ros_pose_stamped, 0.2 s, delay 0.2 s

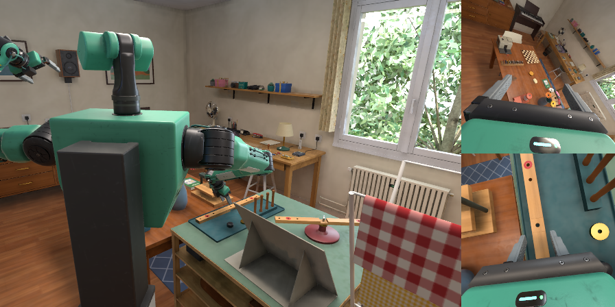R 726 -258 70, 34 -34 -88, -72 -70 -1, 50. L 467 515 746, 90 0 -44, 19 -89 41, 110. Base. Camera -721 -315 786, 96 3 -29, 4 -100 3
right_pose: {position: {x: 0.7258, y: -0.2580, z: 0.0702}, orientation: {x: 0.892, y: -0.376, z: 0.231, w: 0.094}}
right_gripper: {position: 0.0504}
left_pose: {position: {x: 0.4670, y: 0.5152, z: 0.7461}, orientation: {x: 0.824, y: 0.197, z: 0.516, w: 0.126}}
left_gripper: {position: 0.1100}
base: {forward: 0.0000, left: 0.0000, turn_left: 0.000}

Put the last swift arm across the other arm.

right_pose: {position: {x: 0.7260, y: -0.2574, z: 0.0682}, orientation: {x: 0.893, y: -0.377, z: 0.228, w: 0.092}}
left_pose: {position: {x: 0.4671, y: 0.5154, z: 0.7460}, orientation: {x: 0.824, y: 0.197, z: 0.517, w: 0.126}}
